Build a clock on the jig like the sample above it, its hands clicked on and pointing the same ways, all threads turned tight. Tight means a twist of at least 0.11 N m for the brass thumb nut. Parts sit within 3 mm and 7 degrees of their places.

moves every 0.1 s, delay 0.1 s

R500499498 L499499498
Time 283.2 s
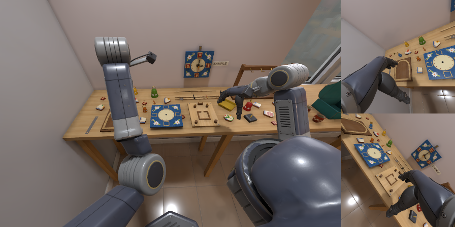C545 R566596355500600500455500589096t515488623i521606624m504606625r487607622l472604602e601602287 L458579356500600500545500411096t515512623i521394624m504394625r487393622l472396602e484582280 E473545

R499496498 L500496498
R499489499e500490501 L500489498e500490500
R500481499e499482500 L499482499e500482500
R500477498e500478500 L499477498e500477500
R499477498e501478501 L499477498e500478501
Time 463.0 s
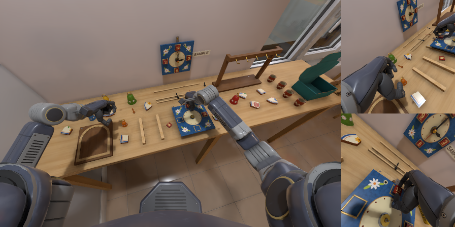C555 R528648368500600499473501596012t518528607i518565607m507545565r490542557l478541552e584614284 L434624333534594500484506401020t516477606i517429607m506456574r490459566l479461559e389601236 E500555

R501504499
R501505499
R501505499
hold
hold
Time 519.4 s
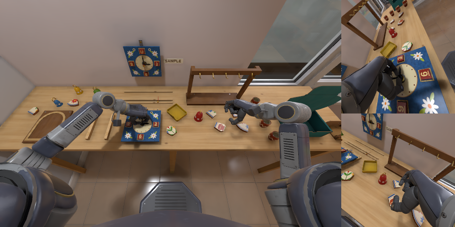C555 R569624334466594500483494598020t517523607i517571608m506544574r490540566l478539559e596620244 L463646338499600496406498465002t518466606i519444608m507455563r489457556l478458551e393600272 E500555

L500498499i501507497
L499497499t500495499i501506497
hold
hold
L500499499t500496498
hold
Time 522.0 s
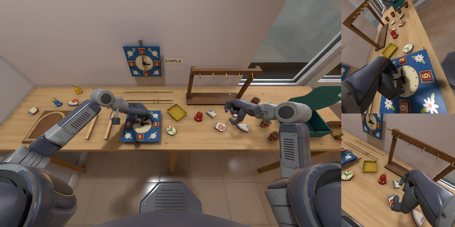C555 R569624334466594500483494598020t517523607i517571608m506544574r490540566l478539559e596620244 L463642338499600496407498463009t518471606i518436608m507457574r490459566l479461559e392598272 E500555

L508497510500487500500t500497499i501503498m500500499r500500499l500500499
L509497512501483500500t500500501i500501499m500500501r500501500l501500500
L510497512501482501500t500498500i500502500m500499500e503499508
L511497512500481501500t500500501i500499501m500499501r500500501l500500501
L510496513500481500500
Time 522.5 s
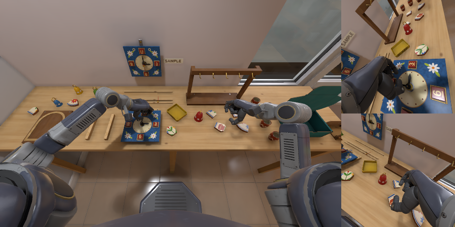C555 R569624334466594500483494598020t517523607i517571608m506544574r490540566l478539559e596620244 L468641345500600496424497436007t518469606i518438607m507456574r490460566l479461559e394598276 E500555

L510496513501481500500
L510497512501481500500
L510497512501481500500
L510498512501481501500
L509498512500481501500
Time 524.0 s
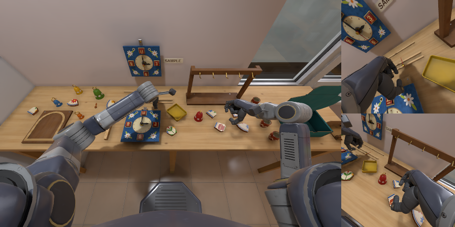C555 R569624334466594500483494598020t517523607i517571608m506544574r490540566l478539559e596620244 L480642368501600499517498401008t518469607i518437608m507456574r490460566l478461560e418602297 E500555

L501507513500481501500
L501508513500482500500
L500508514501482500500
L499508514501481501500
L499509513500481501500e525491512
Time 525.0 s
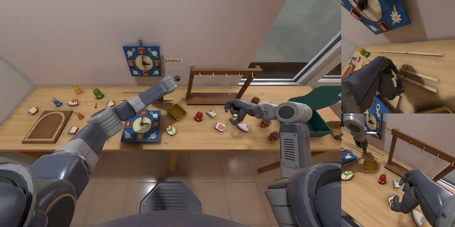C555 R569624334465594500483494598020t517523607i517571608m506544574r490540566l478539559e596620243 L480651383500600500576499435008t518469607i518437608m507456574r490460566l478461560e445596309 E500555

hold
hold
L499500499
hold
hold
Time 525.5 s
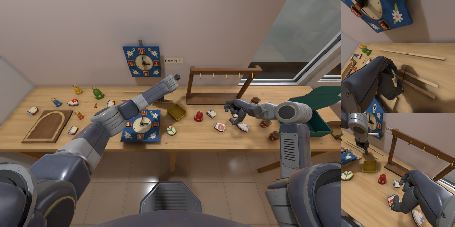C555 R569624334465594500483494598020t517523607i517571608m506544574r490540566l478539559e596620243 L481652384500600500578500437008t518469607i518437608m507456574r490460566l478461560e447596309 E500555

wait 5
L498499499
hold
hold
hold
L498506498
L498512497500500501500
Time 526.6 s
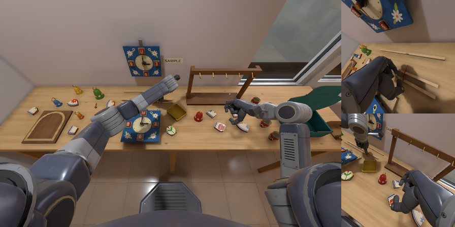C555 R569624334465594500483494598020t517523607i517571608m506544574r490540566l478539559e596620243 L480652384500600500578500437008t518469607i518437608m507456574r490460566l478461560e447596309 E500555

L498512497
L499510498500500500500
hold
L500501499
hold
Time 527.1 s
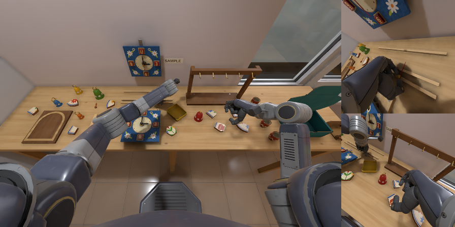C555 R569624334465594500483494598020t517523607i517571608m506544574r490540566l478539559e596620243 L480658383500600500578500437008t518469607i518437608m507456574r490460566l478461560e448598308 E500555

Lt500495500i500505500
hold
Li500505500
Li501505500
Lt500502499i500501499
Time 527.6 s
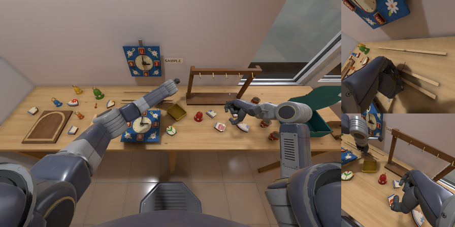C555 R569624334465594500483494598020t517523607i517571608m506544574r490540566l478539559e596620243 L480658383500600500578500437001t518465607i518442608m507456574r490460566l478461560e448598308 E500555

Lt500499498i501503498m500500497r500500497l501500498
hold
Lt500496498i500503499m500500497r500500497l501500497
Li500503499m500500497r500500497l501500497
Lm500500497r500500497
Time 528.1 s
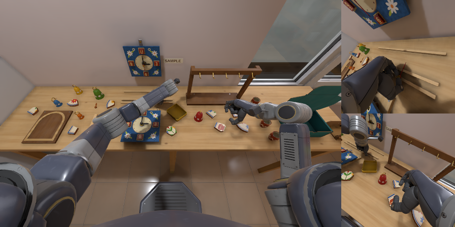C555 R569624334465594500483494598020t517523607i517571608m506544574r490540566l478539559e596620243 L480658383500600500578500437001t518465605i519443607m507456571r490460563l479461557e448598308 E500555

Lm500500497r500500497l500500498
L499499499m500500497r500499497l500500498
L499498499i501504499r500499498l500499498
L499495499
L499492499t501496499r500499500
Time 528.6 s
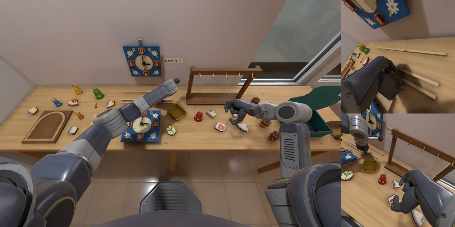C555 R569624334465594500483494598020t517523607i517571608m506544574r490540566l478539559e596620243 L480657383500600500578500437000t517465606i519444608m507456566r490459559l479460554e448597308 E500555

L499489499i500504498m500500499r500499499
L499487499t501497499i500502499
L499488499500503500500r499500500
L499490499500507500500m500500501
L498491498500511500500
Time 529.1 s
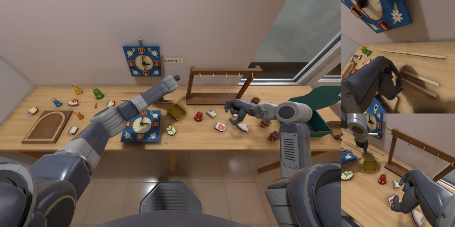C555 R569624334465594500483494598020t517523607i517571608m506544574r490540566l478539559e596620243 L480651383500600500575500434000t518465606i519444608m507456566r490459559l479460553e445597308 E500555

L498489496500515500500
L497489492500518500500e474503495
L495490489500519499500e471504492
L495492488500519499500e473505490
L496494490500518500500
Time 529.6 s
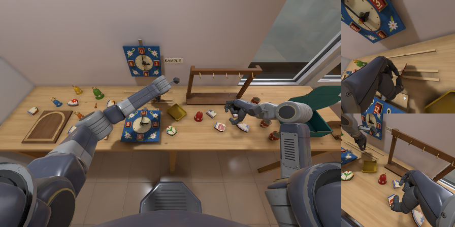C555 R569624334465594500483494598020t517523607i517571608m506544574r490540566l478539559e596620243 L479646380500600500552500415000t518465606i519444608m507456567r490459559l479460553e434599306 E500555

L497497492500518500500
L497497492500519500500
L496497491500519500500
L496497490500519499500
L496497489500519499500e480500489
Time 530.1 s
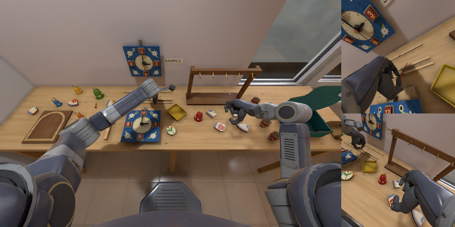C555 R569624334465594500483494598020t517523607i517571608m506544574r490540566l478539559e596620244 L477644375499600500519500402000t518465606i519444608m507456567r490459559l479460553e422601300 E500555

L495497489500519500500
L495497489500518500500
L495498488500518500500
L495498487500519500500
L495497487499519499500
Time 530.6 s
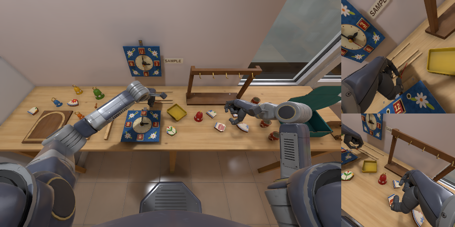C555 R569624334465594500483494598020t517523607i517571608m506544574r490540566l478539559e596620244 L475643370499600500483500401000t518465606i519444608m507456567r490459559l479460553e412602293 E500555

L495497487499519500500e483494491
L495497487500519500500e484493492
L495497487500519500500e486494491
L495497487500519500500e488494492
L495497487500519500500e489494494
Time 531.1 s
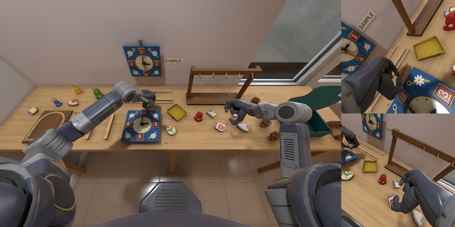C555 R569624334466594500483494598020t517523607i517571608m506544574r490540566l478539559e596620244 L472642362500600500446500416000t518465606i519444608m507456567r490459559l479460553e402599286 E500555

L495498487500519500500e490495495
L496497488500519499500e492495496
L496497488500519499500
L495498488500519500500
L495498488500519500500
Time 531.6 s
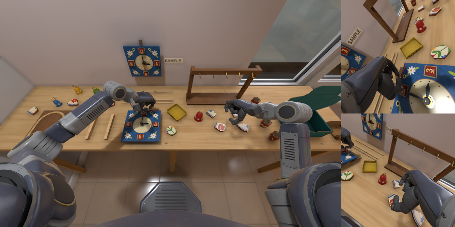C555 R569624334466594500483494598020t517523607i517571608m506544574r490540566l478539559e597620244 L470641356500600500420500441000t518465606i519444608m507456567r490459559l479460553e398596283 E500555

L495497488500519500500
L496497488500519500500
L496498488500519500500
L496498488500519500500
L496497488500519500500e499493505
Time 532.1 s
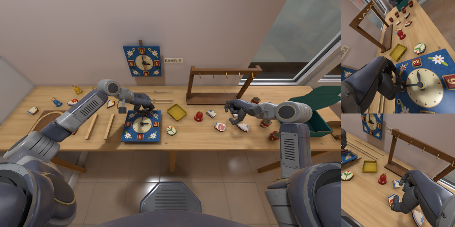C555 R569624334466594500483494598020t517523607i517571608m506544574r490540566l478539559e596620244 L468640350501600501405501469000t518465606i519444608m507456567r490459559l479460553e397596283 E500555

L496497489500518500500
L496498489500518500500
L496499490500519500500
L497499491500519500500
L497499491500519500500
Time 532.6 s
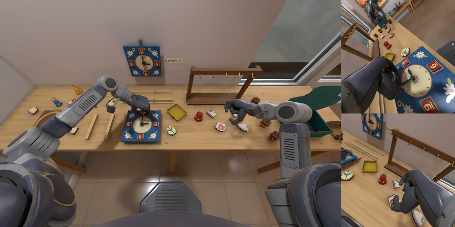C555 R569624334466594500483494598020t517523607i517571608m506544574r490540566l478539559e596620244 L466639344501600501400501508000t518465606i519444608m507456567r490459559l479460553e398593286 E500555

L497499492500519501500
L497499492500519501500e505491512
L497500491500519500500e504492511
L496501488500518500500
L496503488499517500500
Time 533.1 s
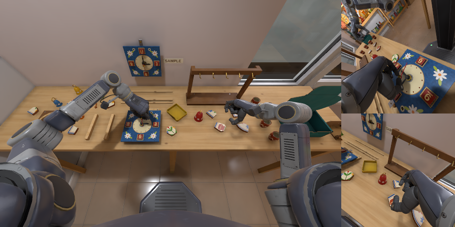C555 R569624334466594500483494598020t517523607i517571608m506544574r490540566l478539559e596620244 L464639340501600501410500543000t518465606i519444608m507456567r490459559l479460553e400590291 E500555

L497505491499516500500
L498506495500513500500
L499505498500509500500
L500503499500506500500
hold
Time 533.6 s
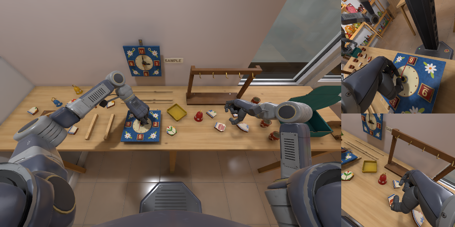C555 R569624334466594500483494598020t517523607i517571608m506544574r490540566l478539559e596619244 L463641337501600500421501562000t518465606i519444608m507456567r490459559l479460553e402590294 E500555

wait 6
L500500499
hold
hold
hold
L500500500500499497500
L500500500500498494500
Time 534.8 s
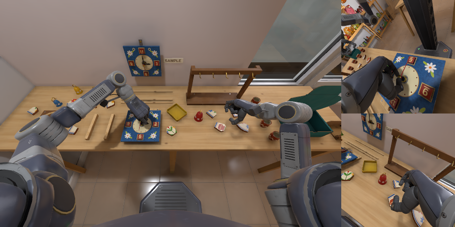C555 R569624334466594500483494598020t517523607i517571608m506544574r490540566l478539559e596619244 L463642338501600500422501562000t518465606i519444608m507456567r490459559l479460553e402590294 E500555

L500500500499498492500
L500500500499498493500
L500501499500499496500
L500502499
L500503499e500498501
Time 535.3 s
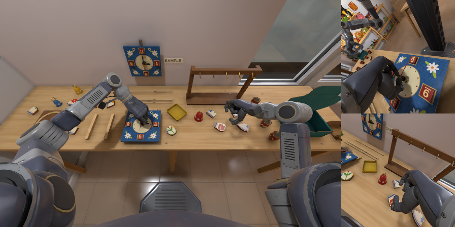C555 R569624334466594500483494598020t517523607i517571608m506544574r490540566l478539559e597619244 L464642338512599499420510560000t518465606i519444608m507456567r490459559l479460553e402593291 E500555

L500503499
L499502499
hold
hold
hold
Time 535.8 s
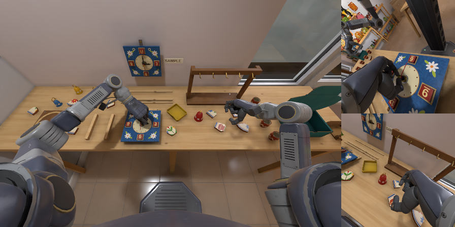C555 R569624334466594500483494598020t517523607i517571608m506544574r490540566l478539559e596620244 L464644338512599499420510560000t518465606i519443608m507456567r490459559l479460553e402593291 E500555

hold
hold
L500500499500500499500
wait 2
L500501499
L500502499
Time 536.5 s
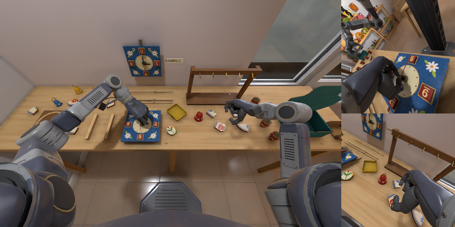C555 R569624334466594500483494598020t517523607i517571608m506544574r490540566l478539559e596620244 L464644338513599499420511560000t518465606i519443608m507456567r490459559l479460553e402593291 E500555

L500504499t501498500i501504498
L500505499t501497500
L499506499i501505498m500500499r500499499l500499499
L499506499t501496499m500500497r500499498
Lt501495499i501506498l500499498
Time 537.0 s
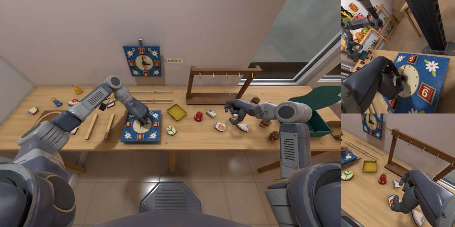C555 R569624334466594500483494598020t517523607i517571608m506544574r490540566l478539559e596620244 L464644338513599500420511560000t518465606i519444607m507456566r490458558l478459553e402594291 E500555

Li501506497m500499498r500499498
Lm500499499
hold
L500503498i501506498m500500499
L500501498t501496500i501505498
L499499499
L499498499
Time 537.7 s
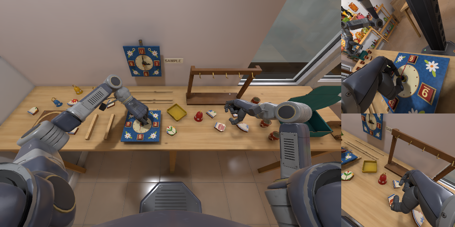C555 R569624334466594500483494598020t517523607i517571608m506544574r490540566l478539559e596620244 L464644338513599499420511560001t518465606i519444608m507455563r490457556l478458551e402593291 E500555

L500498498i500505497
Lt500498499i500503498m500500501r500500501
Lm500501503r500501502l501501502
Lt501499499m500501504r500501503
Lt501498499l501501502
hold
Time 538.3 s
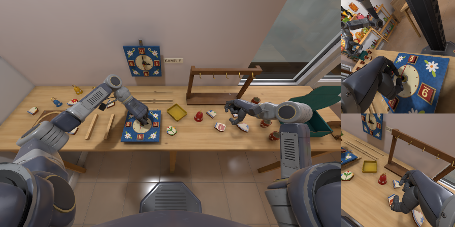C555 R569624334466594500483494598020t517523607i517571608m506544574r490540566l478539559e596620243 L464644338513599499420511560000t518465606i519444608m507456566r490458559l479459553e402593291 E500555

hold
Lt500499500i500501500
Lt500501500i500499500m500500499r500500499l500500499
Lt500502500i500497500
Lt500504500i499496500
Lt500505501i499493500m500500501r500500501l500500501
Lt500503500m500500504r500502503l500501503
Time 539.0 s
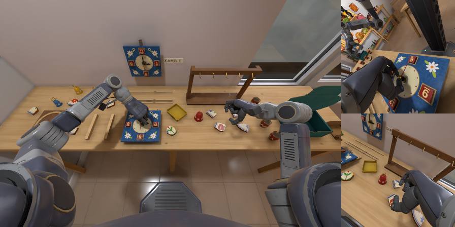C555 R569624334466594500483494598020t517523607i517571608m506544574r490540566l478539559e596620244 L464643338513599499420511560006t518469607i518440608m507456566r490458558l478460553e402593291 E500555

Lm499500506r500502504l500501504
Li500499500m499500506l501501504
Lr500500502l501500504
L499499499m500500502r500500502l501500502
Lm500500502r500500502l500500502
Lr500500502
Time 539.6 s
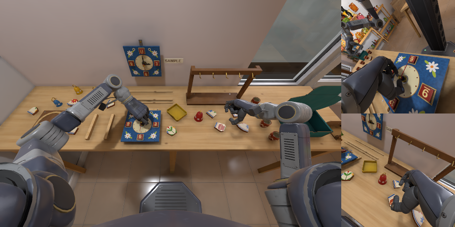C555 R569624334466594500483494598020t517523607i517571608m506544574r490540566l478539559e596620244 L464643338513599499420511560009t518470606i518436608m506456573r490460564l479461559e402593291 E500555

L500498499r500500502
L500495499
L500491499
L499489499500499500500
L496491499499495500500
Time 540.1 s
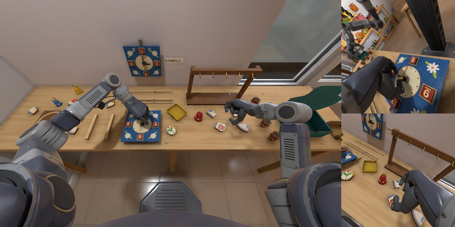C555 R569624334466594500483494598020t517523607i517571608m506544574r490540566l478539559e596620244 L464641338513599499420511560009t518470606i518436608m506457574r490460566l479461560e402593291 E500555

L492493498498491499500
L489494497497488499500e490500488
L486493497496485499500e488500486
L485492497496484499500e488502483
L485491497496483499500e489504481
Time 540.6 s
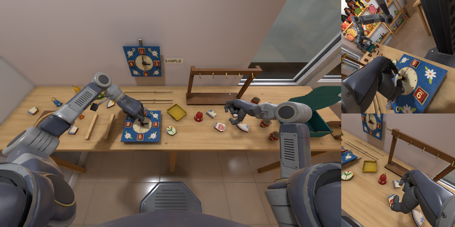C555 R569624334466594500483494598020t517523607i517571608m506544574r490540566l478539559e596620244 L458637337514599497410514541009t518470606i518436608m506457574r490460566l479461560e397593286 E500555

L485491497496483499500e489503481
L485492497496483499500
L485492497496482499500
L484491497496482498500
L484491498496483498500
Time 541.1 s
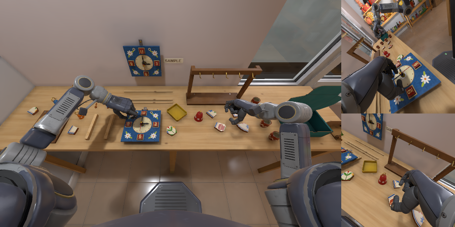C555 R569624334466594500483494598020t517523607i517571608m506544574r490540566l478539559e597620244 L449632336519598495402519504009t518470606i518436608m506457574r490460566l479461560e390596272 E500555

L485491497496483499500
L485492497496483499500e493499481
L485492497496483499500
L484492497496483499500
L485491497496483499500
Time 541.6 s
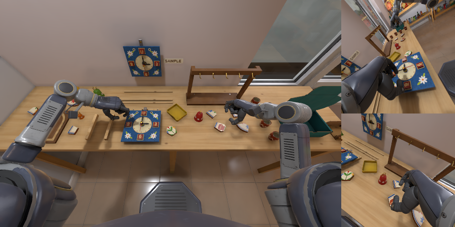C555 R569624334466594500483494598020t517523607i517571608m506544574r490540566l478539559e596620244 L441628335523597494407520470009t518470606i518436608m506457574r490460566l479461560e387597260 E500555

L486491497496484499500
L487493497496485499500
L489494498497488499500e496498487
L492495498498491499500
L496497498499495500500
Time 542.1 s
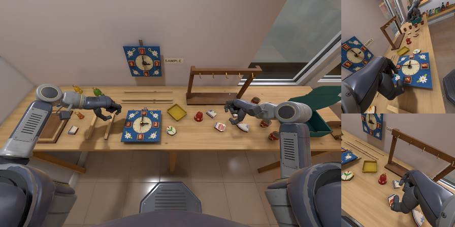C555 R569624334466594500483494598020t517523607i517571608m506544574r490540566l478539559e597620244 L434624334526596494418519446009t518470606i518436608m506457574r490460566l479461560e386596252 E500555

hold
hold
hold
hold
L500499499
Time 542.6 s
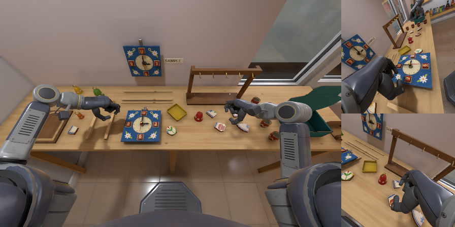C555 R569624334466594500483494598020t517523607i517571608m506544574r490540566l478539559e597619244 L434624334526596494418519445009t518470606i518436608m506457574r490460566l479461560e385596252 E500555

hold
hold
hold
hold
hold
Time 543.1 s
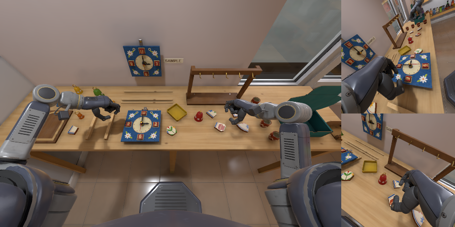C555 R569624334466594500483494598020t517523607i517571608m506544574r490540566l478539559e597620244 L434623334526596494418519445009t518470606i518436608m506457574r490460566l479461560e385596252 E500555

done
